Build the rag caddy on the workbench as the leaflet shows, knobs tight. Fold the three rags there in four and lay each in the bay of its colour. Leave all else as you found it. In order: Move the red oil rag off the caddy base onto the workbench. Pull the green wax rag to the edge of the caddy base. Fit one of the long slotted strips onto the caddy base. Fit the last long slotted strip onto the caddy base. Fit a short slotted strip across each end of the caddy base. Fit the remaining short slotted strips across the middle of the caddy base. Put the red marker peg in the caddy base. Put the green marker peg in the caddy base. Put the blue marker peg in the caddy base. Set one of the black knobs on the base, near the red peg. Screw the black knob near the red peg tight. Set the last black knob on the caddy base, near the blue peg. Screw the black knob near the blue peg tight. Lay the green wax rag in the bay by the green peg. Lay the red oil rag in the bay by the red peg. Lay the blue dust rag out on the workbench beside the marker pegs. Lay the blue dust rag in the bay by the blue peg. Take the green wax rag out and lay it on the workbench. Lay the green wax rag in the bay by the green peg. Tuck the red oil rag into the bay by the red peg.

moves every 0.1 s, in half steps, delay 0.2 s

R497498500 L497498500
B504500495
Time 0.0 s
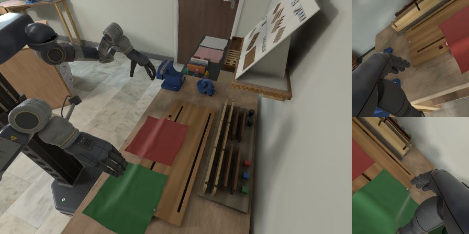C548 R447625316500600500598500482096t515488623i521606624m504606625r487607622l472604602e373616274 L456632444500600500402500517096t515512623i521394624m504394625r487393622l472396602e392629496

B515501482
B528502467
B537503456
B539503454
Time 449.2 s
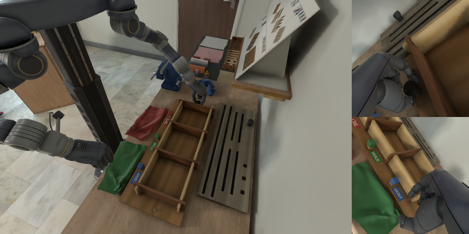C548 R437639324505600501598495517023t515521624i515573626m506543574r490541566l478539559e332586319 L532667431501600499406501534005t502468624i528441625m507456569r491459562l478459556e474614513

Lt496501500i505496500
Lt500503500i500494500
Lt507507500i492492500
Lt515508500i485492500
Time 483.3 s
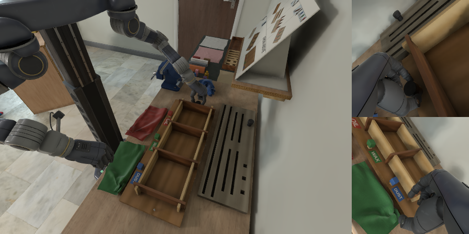C548 R437639324505600501598495517023t515521624i515573626m506543574r490541566l478539559e332586319 L533667431501600499406501534013t516472624i515434625m507456569r491459562l478459556e474614513

Lt496486497i505514496
Lt495485497i506515496
Lt494484497i505515496
Lt493483497i503515496
Lt494483497i501514496
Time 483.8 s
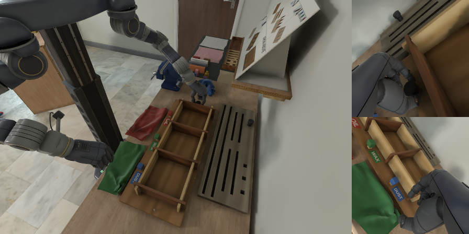C548 R437639324505600501598495517023t515521624i515573626m506543574r490541566l478539559e332586319 L533667431501600499406501533011t514471625i522436625m507456569r491459562l478459556e474615513

Lt495483497i500513497
Lt489496499i504499501
Lt488499498i506494501
Lt487500498i507492501
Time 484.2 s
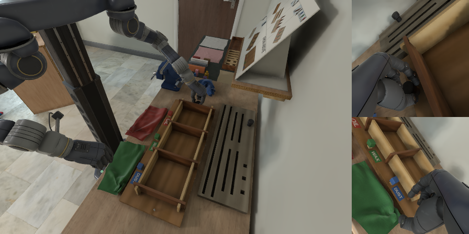C548 R436639324505600501598495517023t515521624i515573626m506543574r490541566l478539559e332586319 L531667430500600499406501534003t510468626i526445624m507456569r491459562l478459556e474615512

Lt496501498i503493500
Lt506506499i495492500
Lt514508500i487491500
Lt517507500i484494500
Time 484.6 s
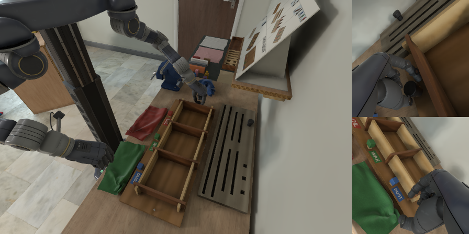C548 R437639324505600501598495517023t515521624i515573626m506543574r490541566l478539559e332586319 L533668432501600499406501533008t498470624i532437625m507456569r491459562l478459556e474614513

Lt512502500i488499500
Lt506494499i495506499
Lt502487498i500513498
Lt501485497i502515497
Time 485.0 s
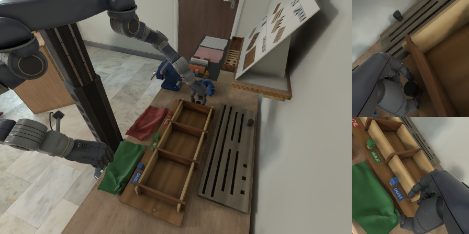C548 R437639324505600501598495517023t515521624i515573626m506543574r490541566l478539559e332586319 L533667431501600499406501534018t516476624i515430625m507456569r491459562l478459556e473614513

Lt497487497m500500501
Li503513497
Lt496487497i504514496
Lt495486497i505514496
Lt494485497i506515496
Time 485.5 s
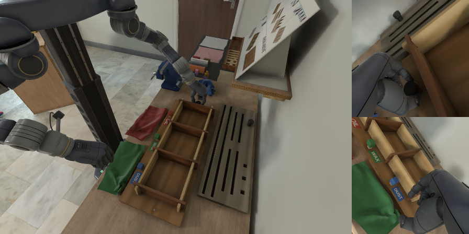C548 R437639324505600501598495517023t515521624i515573626m506543574r490541566l478539559e332586319 L533667431501600499406501533012t516472624i516434625m507456570r491459562l478459556e473614513

Lt493484497i505516496
Lt494483497i503515496
Lt495483497i501513496
Lt496483497i499511497
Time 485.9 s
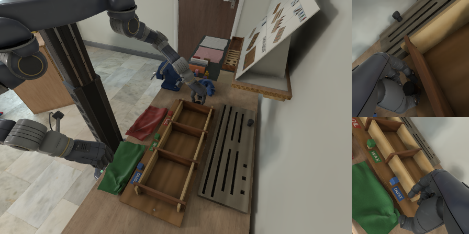C548 R437639324505600501598495517023t515521624i515573626m506543574r490541566l478539559e332586319 L532667431501600499406501534006t511470625i525441624m507456570r491459562l478459556e474615512

Lt489498499i505495502
Lt486500498i507491502
Lt488501498i506490502
Lt500504499i499492501
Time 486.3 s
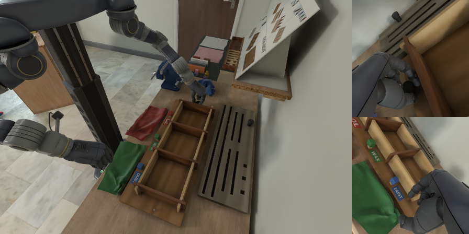C548 R437639324505600501598495517023t515521624i515573626m506543574r490541566l478539559e332586319 L532667431501600499406501533006t502470625i531441625m507456570r491459562l478459556e474615512

Lt511508500i490491500
Lt517508500i484493500
Lt515504500i486497500
Lt508497499i492503499
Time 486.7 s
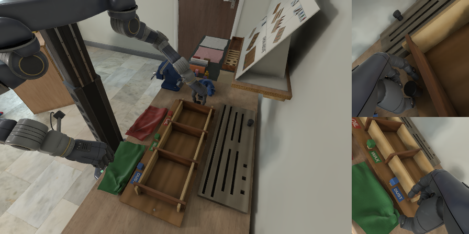C548 R437639324505600501598495517023t515521624i515573626m506543574r490541566l478539559e332586319 L533667432501600499406501534016t506474624i525431625m507456570r491459562l478459556e474614513

Lt503489498i499511498
Lt501485497i502515497
Lt497487497i502514497
hold
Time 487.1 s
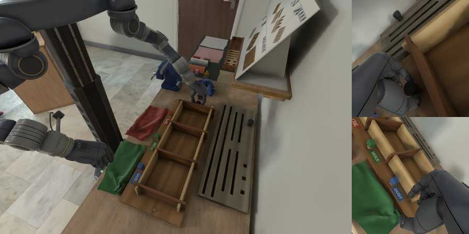C548 R437639324505600501598495517023t515521624i515573626m506543574r490541566l478539559e332586319 L533667431501600499406501534012t517472624i515433625m507456570r491459562l478459556e474614513

Lt496487497i503514496
Lt496487497i505514496
Lt495486497i506515496
Lt493484497i505516496
Lt493483497i503516496
Lt494483497i502515496
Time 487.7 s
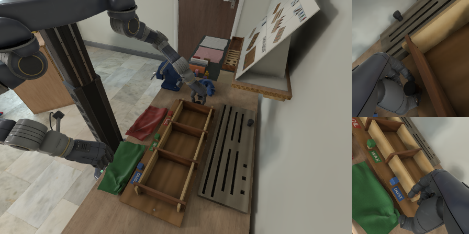C548 R437639324505600501598495517023t515521624i515573626m506543574r490541566l478539559e332586319 L533667431501600499406501533011t514471624i521435625m507456570r491459562l478459556e474615512

Lt495483497
Lt489497499i505498501
Lt487500499i506493502
Lt487501498i507492502
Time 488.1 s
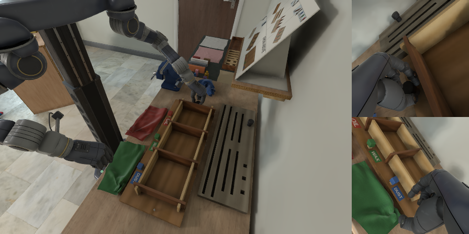C548 R436639324505600501598495517023t515521624i515573626m506543574r490541566l478539559e332586319 L531667430500600499406501534002t510468626i526446623m507456570r491459562l478459556e474615512

Lt497502498i501493500
Lt507506499i493492500
Lt515508500i486491500
Lt517506500i485494500
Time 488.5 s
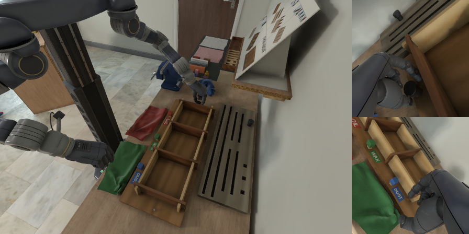C548 R437639324505600501598495518023t515521624i515573626m506543574r490541566l478539559e332586319 L533667432501600499406501533009t499470624i531436625m507456570r491459562l478459556e474614513

Lt511501500i490500500
Lt505493499i496508499
Lt502486497i501514497
L499500501t501485497i502515497
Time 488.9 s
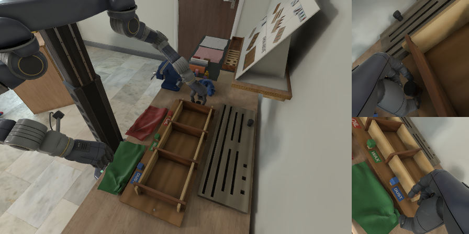C548 R437639324505600501598495517023t515521624i515573626m506543574r490541566l478539559e332586319 L533667431501600499406501534018t516476624i515430625m507456570r491459562l478459556e473614513

Lt497488497
Lt496487497i503514496
Li504514496
Lt495486497i505515496
Lt494485497i506515496
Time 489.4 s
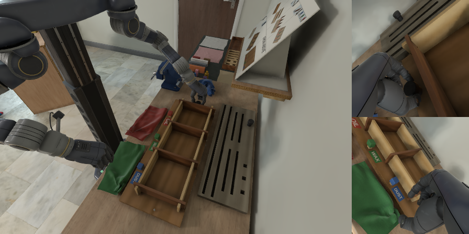C548 R437639324505600501598495517023t515521624i515573626m506543574r490541566l478539559e332586319 L533667431501600499406501533012t516472624i516434625m507456570r491459562l478459556e473614513

Lt493484497i505516496
Lt494483497i503516496
Lt495483497i500514496
hold
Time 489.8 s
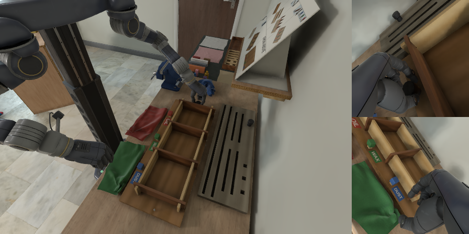C548 R437639324505600501598495517023t515521624i515573626m506543574r490541566l478539559e332586319 L532667431501600499406501534005t511469625i526442624m507456570r491459562l478459556e473615512

Lt488499499i505494502
Lt486501499i507491502
Lt489502498i505490501
Lt502505499i497491500
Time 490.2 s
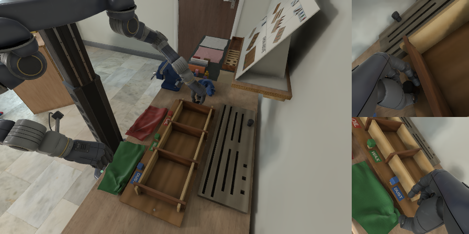C548 R437639324505600501598495517023t515521624i515573626m506543574r490541566l478539559e332586319 L532667431501600499406501533006t501470625i531441625m507456570r491459562l478459556e473615512

Lt513508499i489491500
Lt517507500i484493501
Lt514503499i488498500
Lt507496499i494505499
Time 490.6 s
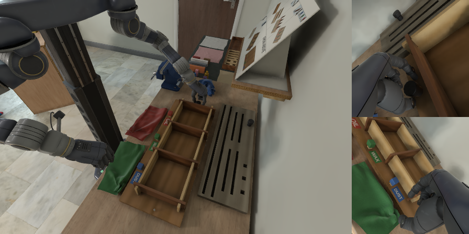C548 R437639324505600501598495517023t515521624i515573626m506543574r490541566l478539559e332586319 L533667432501600499406501534018t510476624i521430625m507456570r491459562l478459556e473614513

Lt503488498i500512498
Lt501485497i502515497
Lt497488498i502514497
hold
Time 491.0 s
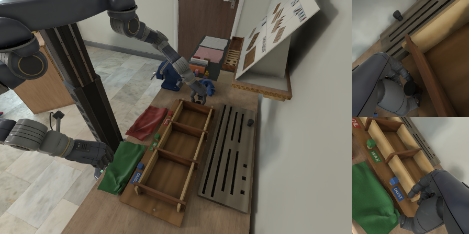C548 R437639324505600501598495517023t515521624i515573626m506543574r490541566l478539559e332586319 L533667431501600499406501534012t517472624i515433625m507456570r491459562l478459556e473614513

Lt496487497i504514496
Lt495487497i505515496
Lt494486497i505515496
Lt493484497i504516496
Lt494483497i503516496
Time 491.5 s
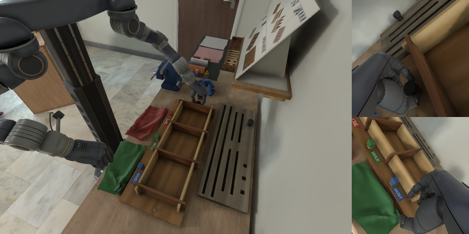C548 R437639324505600501598495517023t515521624i515573626m506543574r490541566l478539559e332586319 L533667431501600499406501533011t515471624i520434625m507456570r491459562l478459556e473614513

Lt494483497i501514496
Li500512497
Lt489498499i505497501
Lt487500499i507492502
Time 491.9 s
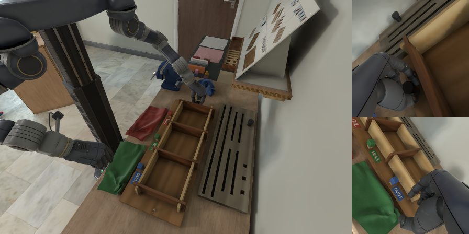C548 R436639324505600501598495517023t515521624i515573626m506543574r490541566l478539559e332586319 L531667430500600499406501534002t510468626i526446623m507456570r491459562l478459556e473615512

Lt487501498i506490501
Lt498503498i500492500
Lt509507499i491491500
Lt516508500i485492500
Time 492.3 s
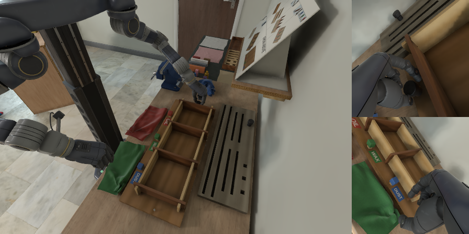C548 R437639324505600501598495517023t515521624i515573626m506543574r490541566l478539559e332586319 L533668432501600499406501533008t498469624i532437625m507456570r491459562l478459556e474614513

Lt516506500i485495500
Lt510499500i492502500
Lt504491499i498510499
Lt501485497i501515497
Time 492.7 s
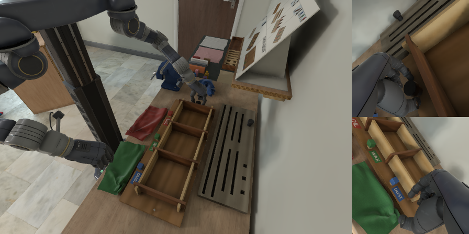C548 R437639324505600501598495517023t515521624i515573626m506543574r490541566l478539559e332586319 L533667432501600499406501534019t516476624i515430625m507456570r491459562l478459556e473614513

Lt498487497i502515497
Lt497488497
Lt496487497i503514496
Li504514496
Lt495486497i505515496
Lt494484497i506516496
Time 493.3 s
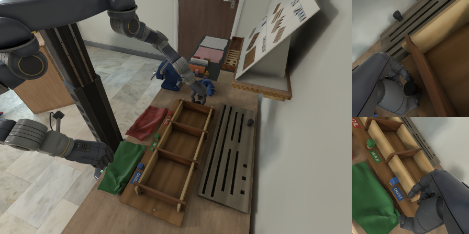C548 R437639324505600501598495517023t515521624i515573626m506543574r490541566l478539559e332586319 L533667431501600499406501533012t516472624i516434625m507456570r491459562l478459556e473614513

Lt493483497
Lt494483497i502516496
Lt495483497i500514496
Lt489497499i505500501
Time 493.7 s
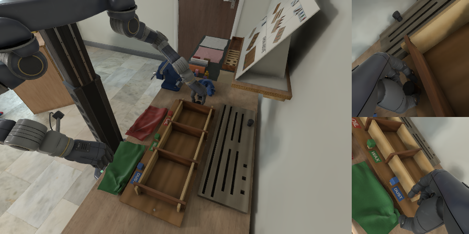C548 R437639324505600501598495517023t515521624i515573626m506543574r490541566l478539559e332586319 L532667431501600499406501534007t511470625i525440625m507456570r491459562l478459556e473615512

Lt488499498i506494501
Lt487500498i507492501
Lt495501499i502493500
Lt505506500i494492500
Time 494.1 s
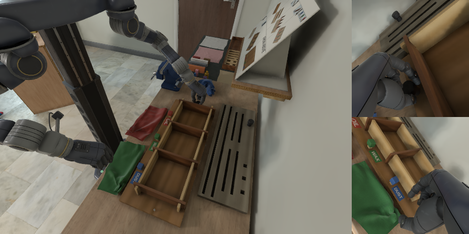C548 R437639324505600501598495517023t515521624i515573626m506543574r490541566l478539559e332586319 L532667431501600499406501533006t500469625i531441625m507456570r491459562l478459556e473615513

Lt514508500i487492500
Lt517507500i484494500
Lt513502499i489499500
Lt506494499i495506499
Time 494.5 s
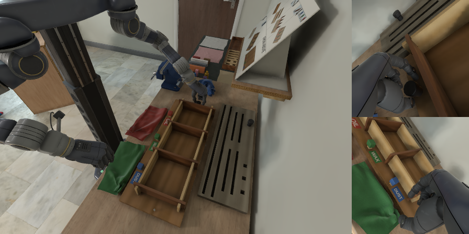C548 R437639324505600501598495517023t515521624i515573626m506543574r490541566l478539559e332586319 L533667432501600499406501534016t508475624i523431625m507456570r491459562l478459556e473614513

Lt502487498i500513498
Lt501485497i502515497
Lt497488497i502514497
Lt497488497i503514497
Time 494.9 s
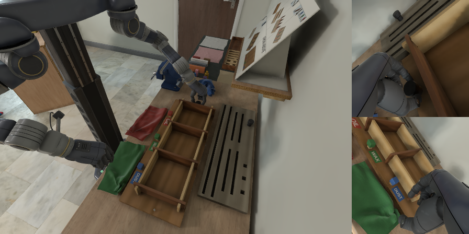C548 R437639324505600501598495517023t515521624i515573626m506543574r490541566l478539559e332586319 L533667431501600499406501534012t517472624i515433625m507456570r491459562l478459556e473614513

Lt497488497i503514496
Lt497487497i504514496
Lt496487497
Lt495486497i504515496
Li504515496
Lt495485496
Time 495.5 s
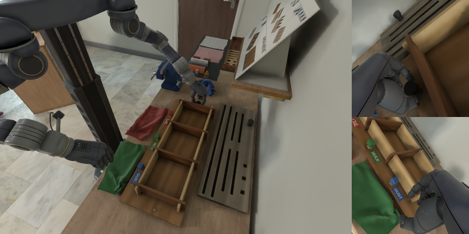C548 R437639324505600501598495517023t515521624i515573626m506543574r490541566l478539559e332586319 L533667431501600499406501533012t516472624i519434626m507456570r491459562l478459556e473615513

Lt496486496
Lt493501500i502498500
Lt492504500i503495500
Lt493504500i502494500
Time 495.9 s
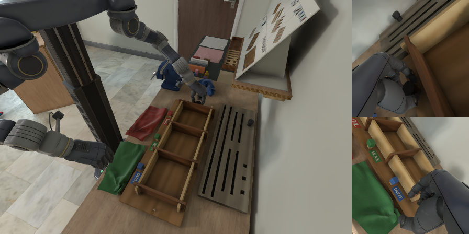C548 R437639324505600501598495517023t515521624i515573626m506543574r490541566l478539559e332586319 L532667431501600499406501534010t512471624i523437625m507456570r491459562l478459556e473615512

Lt500504500i498495500
Lt507504500i493497500
Lt510503500i490498500
Lt509500500i493500500
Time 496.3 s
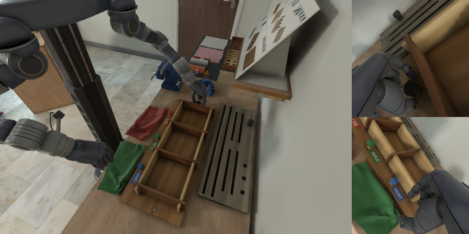C548 R437639324505600501598495517023t515521624i515573626m506543574r490541566l478539559e332586319 L533667432501600499406501533018t509476625i522430625m507456570r491459562l478459556e473614513

Lt505496499i497505499
Lt502489498i501511498
L499500501t501485497i502515497
Lt497487497i502514497
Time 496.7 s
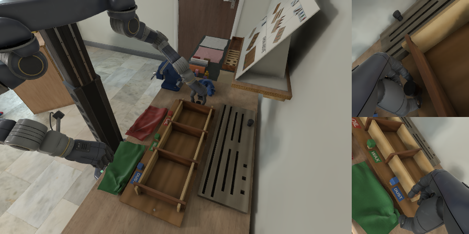C548 R437639324505600501598495517023t515521624i515573626m506543574r490541566l478539559e332586319 L533667432501600499406501534016t517475624i515432625m507456570r491459562l478459556e473614513

hold
Lt497488497
Lt497488497i502514496
Li503514496
hold
Lt496487497i503514496
Li503514496
hold
Lt495501500i502501500
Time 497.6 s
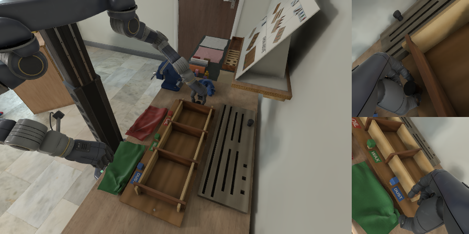C548 R437639324505600501598495517023t515521624i515573626m506543574r490541566l478539559e332586319 L533667432501600499406501533012t516472624i517433625m507456570r491459562l478459556e473615513

Lt495504500i501497500
Lt496506500i501496500
L500498503t499504500i500497500
Lt502502500i497498500
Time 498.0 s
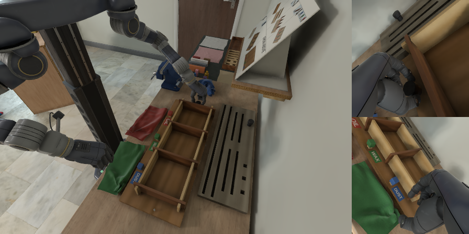C548 R437639324505600501598495517023t515521624i515573626m506543574r490541566l478539559e332586319 L533667431501600499406501533015t512474624i520432625m507456570r491459562l478459556e473615513

Lt505501500i495499500
Lt505501500
Lt504498499i498503499
Lt501491499i500509499
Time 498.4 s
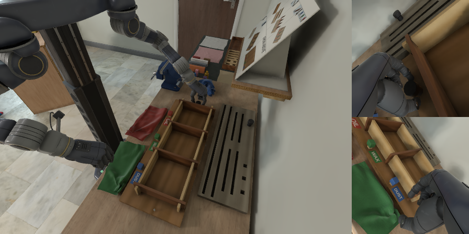C548 R437639324505600501598495517023t515521624i515573626m506543574r490541566l478539559e332586319 L533667432501600499406501534020t515477624i516429625m507456570r491459562l478459556e473614513

Lt500486498i501514498
Lt500485497i502515497
Lt497488497
hold
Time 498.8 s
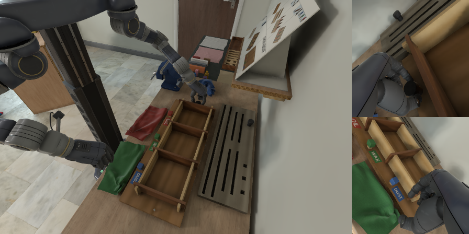C548 R437639324505600501598495517023t515521624i515573626m506543574r490541566l478539559e332586319 L533667431501600499406501534012t517472624i515433625m507456570r491459562l478459556e474614513

Lt497488497
Li503514496
hold
Lt497488497i503514496
Lt497487497i503514496
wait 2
Lt498492498i501509498
Lt497501499i501501499
Lt496506500i501496500
hold
Lt499503500i500497500
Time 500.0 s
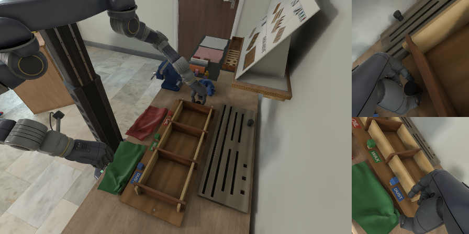C548 R437639324505600501598495517023t515521624i515573626m506543574r490541566l478539559e332586319 L533667431501600499406501533014t516473624i517432625m507456570r491459562l478459556e474614513

Lt502501500i499499500
Li498499500
Lt499500500i501500500
Lt500501500i499500500m500501502r500500502l500500501
Li498500500m499501504r499500502l501502503
Lt501500500r499500504l501501503
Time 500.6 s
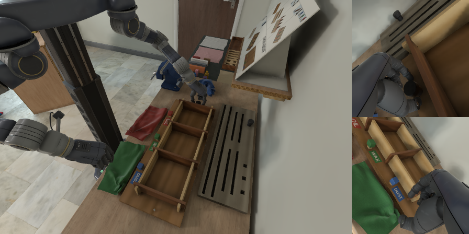C548 R437639324505600501598495517023t515521624i515573626m506543574r490541566l478539559e332586319 L533667431501600499406501534020t514477624i517429625m507456571r491460562l478459556e473614513

Lt501495500i499504500l501501503
hold
Lt500495500i500505500
Lt500496500i500505500
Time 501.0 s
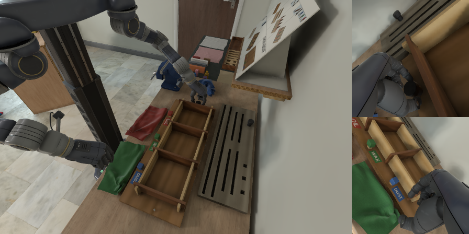C548 R437639324505600501598495517023t515521624i515573626m506543574r490541566l478539559e332586319 L533667431501600499406501534015t515474624i515431625m506457574r490460566l479461560e473614513

Lt500498499i500504499r500500499l500500499
Lt501494498i501507498m500500498r500500497l500500498
Lt501491497i502510497m500500497l501500497
Lm500500497r500500497
Lt500490498i501510498m500500497r500500497l501500497
Lm500500497r500500497
Lm500500497r500500497l500500498
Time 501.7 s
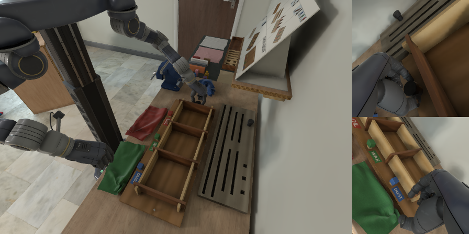C548 R437639324505600501598495517023t515521624i515573626m506543574r490541566l478539559e332586319 L533667432501600499406501534013t515473624i516433625m506457570r490460562l479461556e473614513

Lt501490498i501511497m500500497r500499497l500500498
Lm500500497l500499498
Lm500500497r500499497l500499498
hold
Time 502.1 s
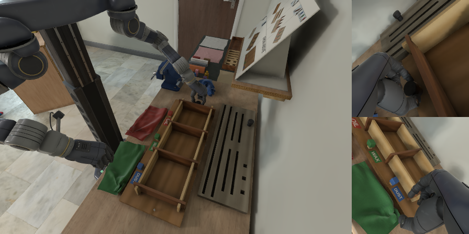C548 R437639324505600501598495517023t515521624i515573626m506543574r490541566l478539559e332586319 L533667431501600499406501534012t515473624i515433625m506457566r490459559l479460553e473614513

Lm500499498r500499498l500499499
hold
hold
Lm500499499r499499499l500499499
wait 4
Lt501494499i501506499m500500501r500500501l500500501
Lt500504500i500496500m500500502r500501502l500501502
Lt500505500i500495500m500500503r500501502
Lr500500502l501501502
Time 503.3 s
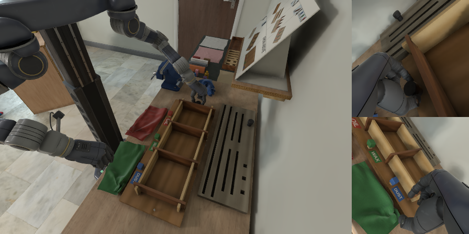C548 R437639324505600501598495517023t515521624i515573626m506543574r490541566l478539559e332586319 L533667431501600499406501534014t515473624i515433625m506455563r490458556l478458551e473614513

Lm500500502r500500502
Lm500500502r500500502
Lt500499500i500502500l500500501
Lt500494499i500506499m500500502r500500501
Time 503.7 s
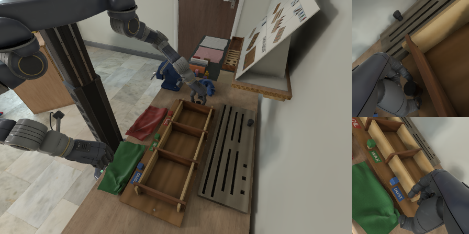C548 R437639324505600501598495517023t515521624i515573626m506543574r490541566l478539559e332586319 L533667432501600499406501534021t515478624i515428625m506455567r490459560l478459554e473614513

Lt501487498i501513498r500500501l500500501
Lt501484497i502515497
Lt498487497i503514497
Lt497487497r500500501
Lt496486497i503514496l501500501
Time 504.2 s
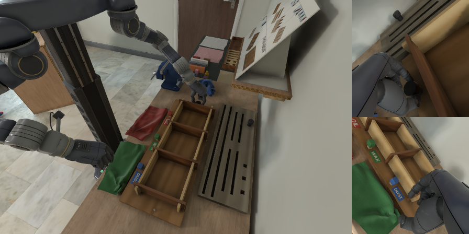C548 R437639324505600501598495517023t515521624i515573626m506543574r490541566l478539559e332586319 L533667432501600499406501533013t515472624i516433625m506455568r490459561l478459555e473614513

Lt496486497i504515496
Lt495485497i505515496m500500501
Lt494484497i505516496
Lt494483497i502516496
Lt495482497i500514496
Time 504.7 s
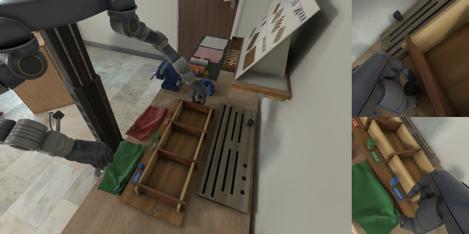C548 R437639324505600501598495517023t515521624i515573626m506543574r490541566l478539559e332586319 L532667431501600499406501534010t512471625i523437625m506455569r490458562l478460556e474615513

Li499512497
Lt490496499i505498501
Lt488499498i507493501
Lt488500498i506492501
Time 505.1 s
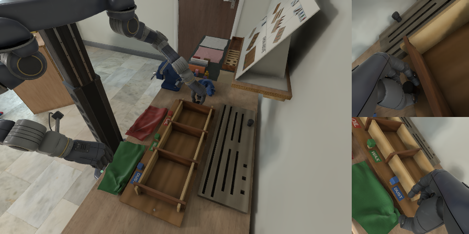C548 R437639324505600501598495517023t515521624i515573626m506543574r490541566l478539559e332586319 L532667430500600499406501534004t508469626i527445624m506455569r490458562l478459556e474615512

Lt498503499i500493500
L499498501t508507500i492492500
Lt515508500i487492500
Lt515506499i486495500
